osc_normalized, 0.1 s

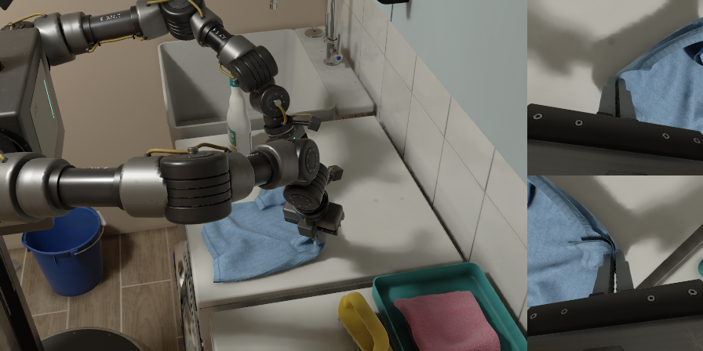R 656 -202 67, 21 31 -93, 82 -58 0, 5. L 658 -5 67, 27 -25 -93, -67 -75 0, 2. Base. Camera 389 -1177 995, 12 79 -61, 98 -18 -3

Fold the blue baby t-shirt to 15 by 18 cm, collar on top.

[0.062, -0.001, -0.040, 0.010, -0.006, -0.027, 1.00, 0.058, 0.002, -0.046, -0.012, -0.029, 0.011, 1.00, 0.000, 0.000, 0.000]
